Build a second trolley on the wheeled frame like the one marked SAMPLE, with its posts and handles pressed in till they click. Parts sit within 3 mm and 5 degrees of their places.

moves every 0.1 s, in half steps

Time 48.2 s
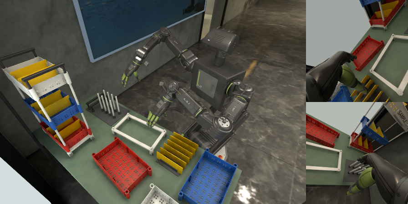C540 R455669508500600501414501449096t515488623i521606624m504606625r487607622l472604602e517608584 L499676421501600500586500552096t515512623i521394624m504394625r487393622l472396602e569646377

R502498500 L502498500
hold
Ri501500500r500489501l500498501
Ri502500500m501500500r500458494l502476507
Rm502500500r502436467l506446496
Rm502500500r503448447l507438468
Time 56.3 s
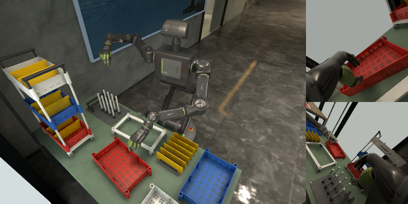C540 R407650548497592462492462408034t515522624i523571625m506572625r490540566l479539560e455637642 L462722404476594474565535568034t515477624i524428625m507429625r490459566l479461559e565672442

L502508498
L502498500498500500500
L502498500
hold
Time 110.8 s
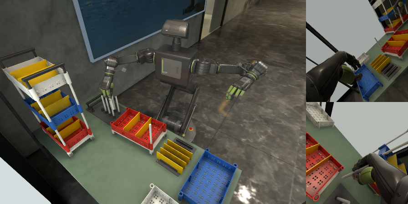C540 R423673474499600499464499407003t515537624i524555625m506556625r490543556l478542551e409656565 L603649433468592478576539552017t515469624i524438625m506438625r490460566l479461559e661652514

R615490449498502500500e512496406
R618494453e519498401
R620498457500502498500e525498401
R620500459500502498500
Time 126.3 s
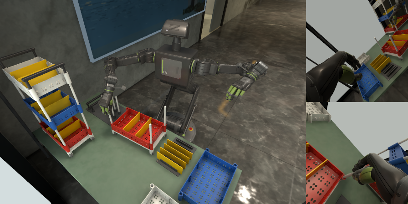C540 R418694458497600501460499408003t515537624i523553625m506557624r490542556l478542551e410653554 L603649433468592478576539552017t515469624i524438625m506438625r490460566l479461559e661652514

R496534502
R496540502502500500500t499510496i500497499
R496538500
R496534502i500501500
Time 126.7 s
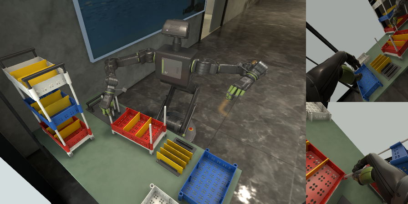C540 R418697457497600500461499408002t515536624i523550624m506556624r490542556l478542551e410655554 L603649434468592478576539552017t515469624i524438625m506438625r490460566l479461559e661652514

Re500500500
Rt501512496i499498499m500496499
hold
Rt501509498i500498500m500497500
R494518503t500503499i500499500m500499500
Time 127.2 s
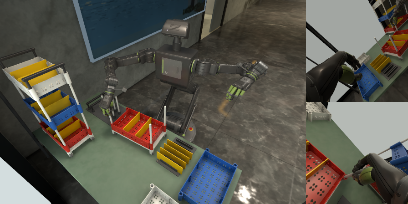C540 R418697457497600500461499408003t515536624i523550624m506556624r490542556l478542551e410654554 L603649434468592478576539552017t515469624i524438625m506438625r490460566l479461559e661652514

R494514503t500499500i500502500m500501500
R494508503t500497500i500504500m500503500
R494504503t500495500i500507500m500505500
R494498503t499491500i501515501m500511500r500500503l500499501
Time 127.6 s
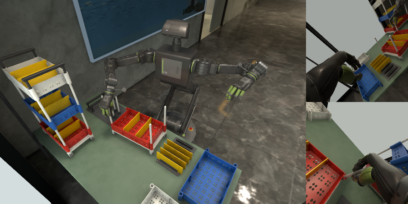C540 R418697457497600501460500408011t515532624i523555624m506560624r490543556l478542551e410654554 L603650433468592478576539552017t515469624i524438625m506438625r490460566l479461559e661652514

R496488502i501516501m500508501r500499504l501498505
R498464500t500496500i500510501r500498507l500499504
R500440500i500503501r500499504l500499503
R500414500t500501500r500501503l500500502
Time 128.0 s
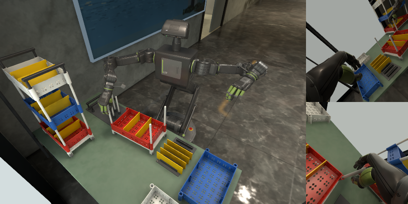C540 R417689458497600501460500408026t515526624i524568625m506567625r490541562l478540556e410651553 L603649433468592478576539552017t515469624i524438625m506438625r490460566l479461559e661652514

R498400504i500499500r500500502
R493394513r500500502l501500502e500454498 Le500502500
R487402528e498454514
R471434564500498500500r500500502l500500502
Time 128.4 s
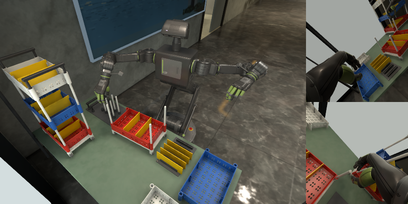C540 R416667462497600501461499408025t515527624i524567625m506567625r490541564l478540558e410642554 L603650433468592478576539552017t515469624i524438625m506438625r490460566l479461559e661652514

R454470597500496498500l500500502
R444498617500496498500r500499501
R444516617500494498500
R448532612
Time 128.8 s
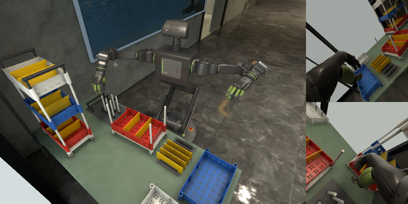C540 R404668486498600500464499407025t515527624i524567625m506567625r490540566l478540559e408644577 L602649434468592478576539552017t515469624i524438625m506438625r490460566l479461559e661652514

R449544606502496498500
R452558600502496498500
R454568594500496498500
R459576583500496498500
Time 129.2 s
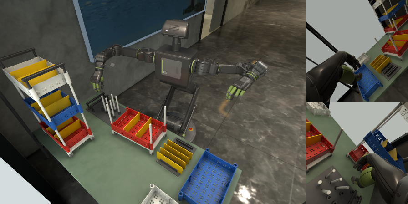C540 R394681507499600500467500406025t515527624i524567625m506567625r490540566l478540559e414645601 L603649434468592478576539552017t515469624i524438625m506438625r490460566l479461559e661652514

R465580568500496498500
R476574543
R486562524502498500500
R493536509
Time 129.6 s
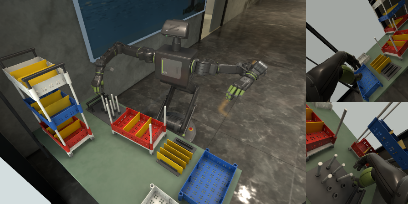C540 R390695516500600501469501405025t515527624i524567625m506567625r490540566l478540559e419644610 L603649434468592478576539552017t515469624i524438625m506438625r490460566l479461559e661652514

hold
hold
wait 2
R500500496
R499500494
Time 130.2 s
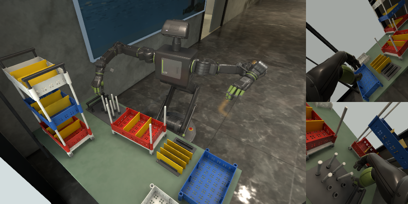C540 R390696516500600501469500405025t515527624i524567625m506567625r490540566l478540559e419644610 L603649434468592478576539552017t515469624i524438625m506438625r490460566l479461559e661652514

R499500494
hold
hold
R502526498
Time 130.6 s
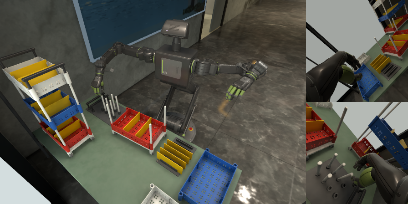C540 R390696515500600501469501405025t515527624i524567625m506567625r490540566l478540559e419644610 L603649434468592478576539552017t515469624i524438625m506438625r490460566l479461559e661652514

R502554498
R502576500
R500580500
R500574498
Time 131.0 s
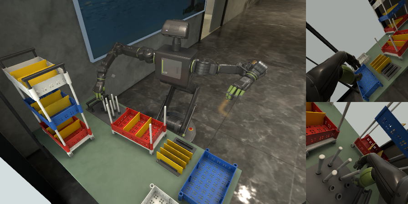C540 R391710516500600501469501405025t515527624i524567625m506567625r490540566l478540559e418645609 L603649434468592478576539552017t515469624i524438625m506438625r490460566l479461559e661652514

R498562498
R498536498
hold
hold
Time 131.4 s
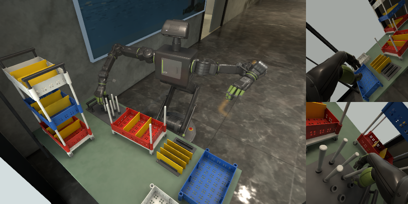C540 R390718515500600501469501405025t515527624i524567625m506567625r490540566l478540559e417646607 L602649434468592478576539552017t515469624i524438625m506438625r490460566l479461559e661652514

R500498500
hold
hold
R500502498t500504500i500496500m500495500
hold
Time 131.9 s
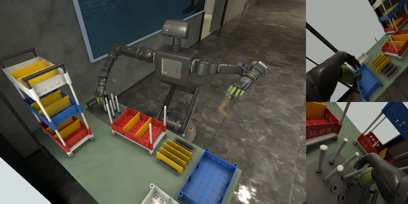C540 R391719516500600501469501405022t515528624i524565625m506565625r490540566l478540559e417646607 L603649434468592478576539552017t515469624i524438625m506438625r490460566l479461559e661652514

R500502498500500498500t500504500i500495500m500495500
R498502498t500504500i500495500m500495500
R498504498i500495500m500495500
Rt500504500i500495500m500495500
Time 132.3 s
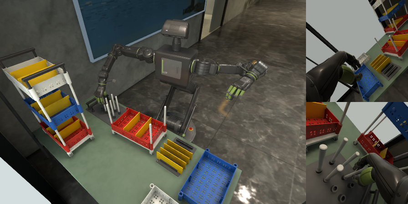C540 R390719515500600500469501405011t515533624i524559625m506558625r490540566l478540559e417646607 L603649434468592478576539552017t515469624i524438625m506438625r490460566l479461559e661652514

R500502500t500504500i500495500m500495500
R500500500t500504500i500495500m500495500
R500488500t500499500i500495500m500500499
R500474498i500495500m500500499
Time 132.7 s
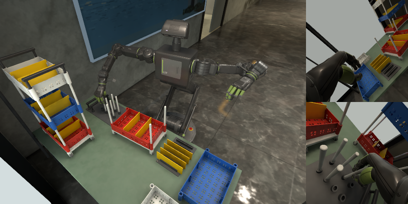C540 R391718516500600500468501405007t515533625i524554626m506556626r490540566l478540559e417646607 L603649434468592478576539552017t515469624i524438625m506438625r490460566l479461559e661652514

R498456498t500506498i499499499m500497498
R498442498t501511497i499498498m500494498r500500497l501500498
R496424502500494500500t501509498i499500499m500495499
R493408509500490500500i499498499m500495498r500500497l501500497
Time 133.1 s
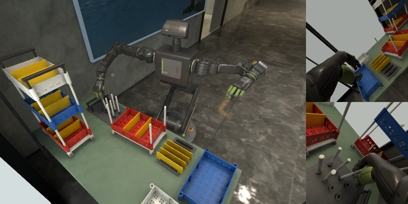C540 R390704516500600500471500404004t516536624i523554625m506556626r490540563l479540558e418644609 L603649434468592478576539552017t515469624i524438625m506438625r490460566l479461559e661652514

R491392513500486500500t500507498i499497499m500494498r500500497
R494384515500486500500t499507498l501500498
R507380509500484500500r500500497l501500498
R526384499500484500500t499509498i500496499m499494497l500500498
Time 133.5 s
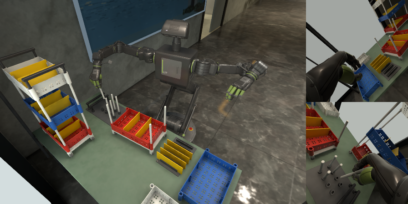C540 R391679519500600499482499402004t516535624i523554625m507556626r490540560l479540555e420642612 L602649434468592478576539552017t515469624i524438625m506438625r490460566l479461559e661652514

R555402484500484500500t499510497i499496498m499493496r500501497l500500498
R581426469500484498500t500511496l500500498
R598456455500486498500r500501498l500501498
R605482448500486500500r500501498l500501498
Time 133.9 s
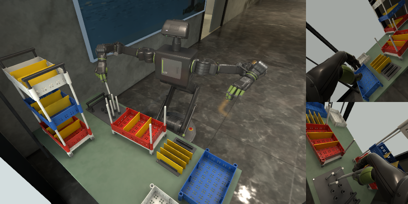C540 R409665512500600499493499400003t516536624i523553624m506555625r490541558l478540553e417643607 L603649434468592478576539552017t515469624i524438625m506438625r490460566l479461559e661652514

R609504444500484500500e479504458
R607520444500484498500e479500454 Le502496504
R601534445498484498500t499508497i500497499r500501499l500501499e480502450
R593544448498486498500t498506499i500498500m500494498e480510448
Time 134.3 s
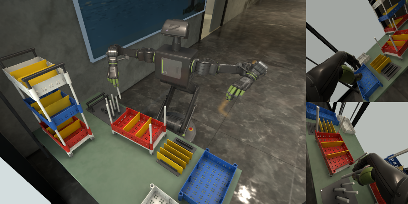C540 R431670500500600499504499400004t516536624i523553624m506555625r490542556l478541551e413644597 L603649434468592478576539552017t515469624i524438625m506438625r490460566l479461559e661652514

R576556456500488498500r499502499e483514454
R553560468500488500500t499507498e490512463
R528556483498492500500t499508497i500499499
R511546493
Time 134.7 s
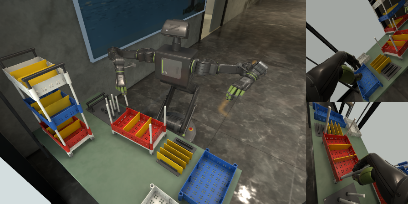C540 R441683495500600498511498401004t515535624i523553625m506555626r490543556l478542551e410646589 L603649433468592478576539552017t515469624i524438625m506438625r490460566l479461559e661652514

R500528500
R498512500
hold
hold
hold
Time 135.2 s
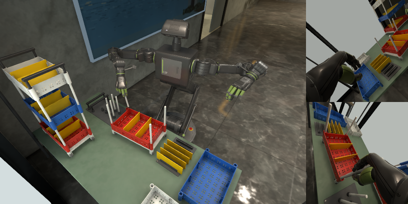C540 R441685495500600498511498401004t515535624i524553624m506555626r489543556l478542551e410647590 L603649434468592478576539552017t515469624i524438625m506438625r490460566l479461559e661652514

Rt499507498i500499500m499493496r500500501
hold
R496500500
hold
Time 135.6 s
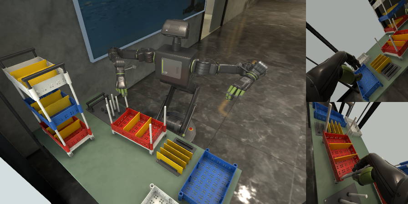C540 R441685495500600498511498401004t515535624i524553625m505555625r490543557l478542551e411647590 L603649434468592478576539552017t515469624i524438625m506438625r490460566l479461559e661652514

R498500500
hold
hold
R500508500498498502500
R500514500496498504500
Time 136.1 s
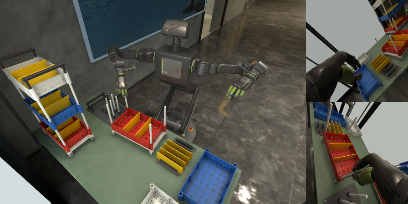C540 R441686495500600497512497401004t515535624i524553625m505555625r490543557l478542551e411647590 L603649434468592478576539552017t515469624i524438625m506438625r490460566l479461559e661652514

R500514500498500504500
R500510498
R500514498
R498516498
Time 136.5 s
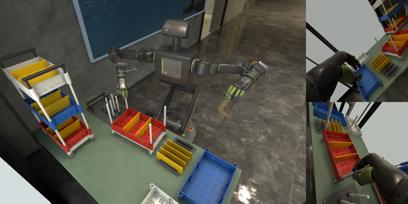C540 R442689495498600497512497401004t515535624i524553625m505555625r490543557l478542551e411648590 L603649434468592478576539552017t515469624i524438625m506438625r490460566l479461559e661652514

R498512500
hold
hold
hold
R498508498
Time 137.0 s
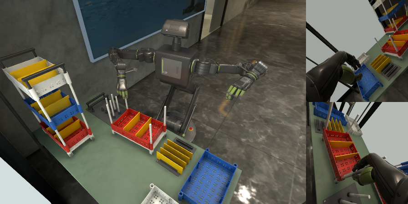C540 R442690495498600497512497401004t515535624i524553625m505555625r490543557l478542551e411648591 L603649434468592478576539552017t515469624i524438625m506438625r490460566l479461559e661652514

R498518498t498507498
R496524498
R496524498
R498526498
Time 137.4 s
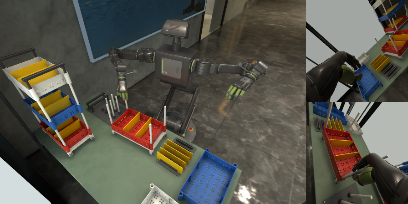C540 R441694495498600496512496401003t515535624i524553625m505554624r490543557l478542551e411649591 L603649434468592478576539552017t515469624i524438625m506438625r490460566l479461559e661652514

R498530498t498509497r500500499
R496530498t500510497i499497499
R496534500t501512497i499496499
R498524498m501499500
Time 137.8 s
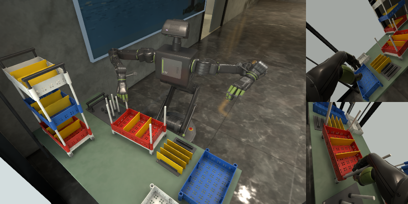C540 R441698494497600496512496401002t511535624i524553625m505550622r490543556l478542551e411650591 L603649434468592478576539552017t515469624i524438625m506438625r490460566l479461559e661652514

Rt505512497
hold
hold
R500516502502502498500t503509497i499497499 L491496471504490500500t500506500i500493500m500493500
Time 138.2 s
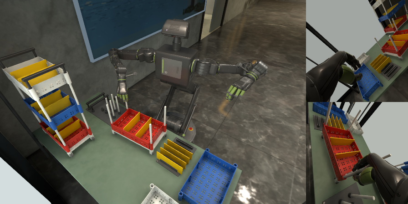C540 R441698494497600496511497401002t512535624i524553625m506550623r490543556l478542551e411650590 L603649433468592478575539553017t515469624i524438625m506438625r490460566l479461559e661652514

R500512502t501503499i500499499 L483494439506476499500t500509500i500491500m500491500
R500508500t500499500i500501500m500501500 L476494412508466499500t500508500
R500504500t500497500i500503500m500503500 L473494398510458499500
R500500500t500495500i500505500m500506500 L468496387510452499500e482470407
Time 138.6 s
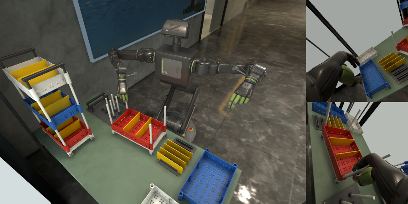C540 R441697494497600497511497401005t511533624i524555625m506551622r490543556l478542551e411650590 L600649417473594477562534571033t515477624i524429625m506429625r490460566l479461559e661644502

R500492502t502490500i500513500m500516502r500498503l501499504 L463500379510448499500
R498472502t503492500i500511500m500518502r500497504l500499503 L455510378510446499500
R498448500t503497500m500511502r500498507l501498506 L449522383510446499500
R498424498t502501500m500503501r500500504l500499503 L440538394510448499500
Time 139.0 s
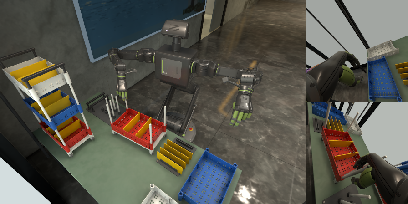C540 R441690494498600497511497401028t514525624i524566625m506568625r490540561l478540555e411649590 L590653389484596478527526593034t515478624i524429625m506429625r490460566l479461559e652642477

R500410500r500500503l500500503 L434552407510446499500
R500400500t501502500r500500502l500500502e494474483 L428570425510446499500e419520400
R497398506498500500500r500500502e497472490 L424584444510446499500e416520413
R478414537492504499500r500500502 L424594464510446499500e413522425
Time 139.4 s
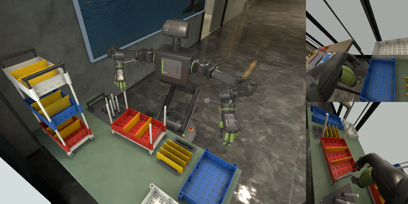C540 R440669495498600495511495401025t515527624i524567625m506567625r490541564l478540558e410644588 L575669374492598482490517598034t515478624i524429625m506429625r490460566l479461559e636646456

R457432571486506498500r500500502l501500501 L425600480510446497500
R448442592484508498500 L431602495512448497500
R444448597482510498500l501500501 L434606505512448499500
R444456597482510498500 L441612508512448499500
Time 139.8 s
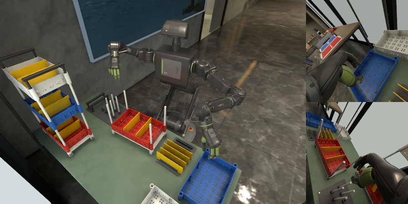C540 R429657513498598482504482402025t515527624i524567625m506567625r490541566l479540559e420643611 L560692373499599489453509588034t515478624i524429625m506429625r490460566l479461559e616654443

R444462597482508500500 L447614512510448499500
R444468597484508500500 L457612515510450499500
R444472599484510498500e580526574 L467606514510456499500e417542491
R448480596484510498500e571534557 L483590508508466499500e437532499
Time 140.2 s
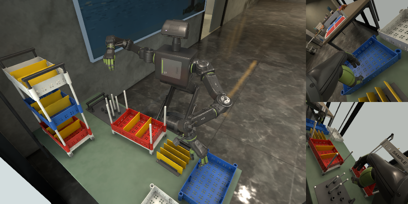C540 R417650534498595469497469405025t515527624i524567625m506567625r490541566l479540559e437646632 L552715375503600497426504567034t515478624i524429625m506429625r490460566l479461559e596664439

R451488590486508500500 L492570503504478500500
R460496575488506499500 L498540502502490500500
R470498558490504499500
R483498532 L502498500
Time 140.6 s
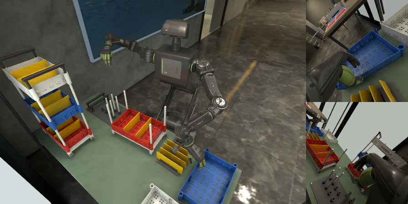C540 R408650548497592461493461408025t515527624i524567625m506567625r490541566l479540559e449652639 L552723376503600499421503562034t515478624i524429625m506429625r490460566l479461559e590668439

R495498511
hold
hold
hold
hold
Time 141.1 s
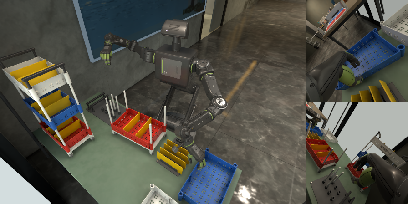C540 R408649549497592461493461408025t515527624i524567625m506567625r490541566l479540559e449652639 L552723376503600499422503562034t515478624i524429625m506429625r490460566l479461559e591668439

R504498498 L502498500
R506496497
R504496500
hold
hold
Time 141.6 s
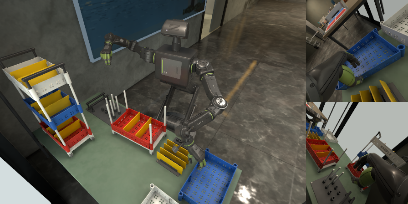C540 R409649548497592461493461408025t515527624i524567625m506567625r490541566l479540559e449652639 L552723376503600499422503562034t515478624i524429625m506429625r490460566l479461559e591668439

L502524500t500495500i500504500m500504500
L502550500
L502566500t500495500i500504500m500504500
L502564500t500496500i500504500m500504500
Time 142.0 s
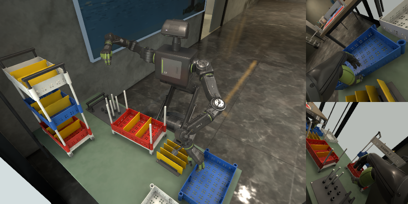C540 R408649549497592461493461408025t515527624i524567625m506567625r490541566l479540559e449652639 L552731376503600499422503562026t515473624i524432625m506432625r490460566l479461559e589672440

L502558500t500496500i500504500m500504500
L500548500t500496500i500504500m500504500
L502530500t500496500i500504500m500504500
L502512498t500496500i500504500m500504500
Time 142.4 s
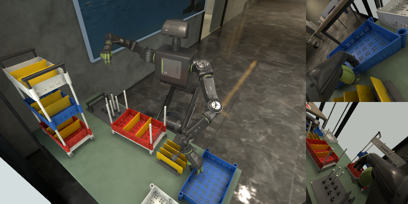C540 R408649549497592461493461408025t515527624i524567625m506567625r490541566l479540559e449652639 L552741376503600499422503562017t515469624i524437625m506437625r490460566l479461559e586676442

Lt500496500i500504500m500504500
L500502500t500496500i500505500m500504500
Lt500496500i500505500m500504500
Lt500496500i500505500m500504500
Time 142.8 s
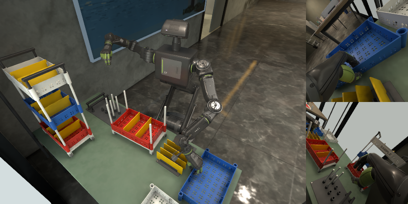C540 R408649549497592461493461408025t515527624i524567625m506567625r490541566l479540559e449652639 L552742376503600498422503562007t515464624i524443625m506442625r490460566l479461559e586676442

Lt500496500i500505500m500504500
Lt500496500i500505500m500504500
L502500500t500501500i500504500m500505500
Lt501490496i499505498m500504498
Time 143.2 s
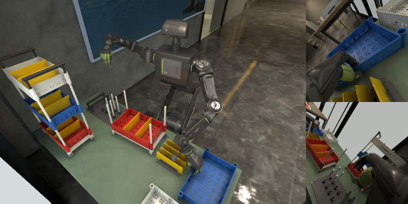C540 R408649549497592461493461408025t515527624i524567625m506567625r490541566l479540559e449652639 L552742376503600499422503562001t515462625i524447626m506446625r490460566l479461559e586676442

Lt504468484i496515492m499513492r500500498l500500498
Lt508451467i493523486m498521485r500500497
Lt509449461i492526484m497523483r500500497l501500497
Lr500500497
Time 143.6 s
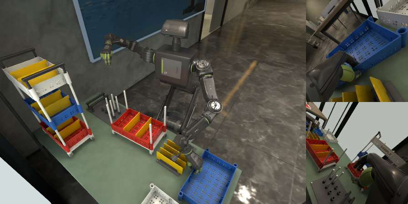C540 R408649549497592461493461408025t515527624i524567625m506567625r490541566l479540559e449652639 L552742376503600499422503562000t515459624i524448625m506448624r490460563l479461557e586676442

Li492527484m497524483r500500497l501499498
L502496500t509451462r500500497l500499498
L502486500r500500497l500500498
L502470500500498502500l500500498
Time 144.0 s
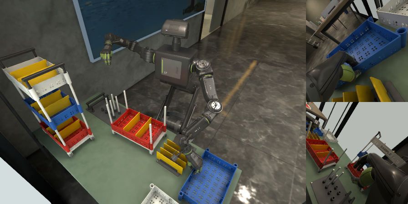C540 R408649548497592461493461408025t515527624i524567625m506567625r490541566l479540559e449652639 L552741376503600498422504562000t515459623i524448625m506448624r490460560l479460554e587676442

L500454500r500499497l500499498e513476491
L500440500
L502428500
L500420500t509452463i492528483r499499499l500499498
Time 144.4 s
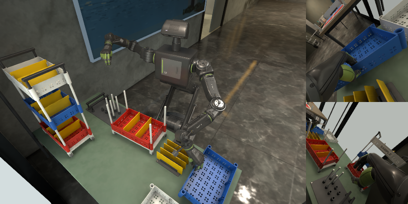C540 R408649548497592461493461408025t515527624i524567625m506567625r490541566l479540559e449652639 L552729376502600498421503561000t515458623i524447625m506447625r490459557l479459552e590671440

L502420500
L500418498500502500500
L500418498498506498500t509453464i492529482m497526481r500498499e511462491
L494414501496510498500e513460493
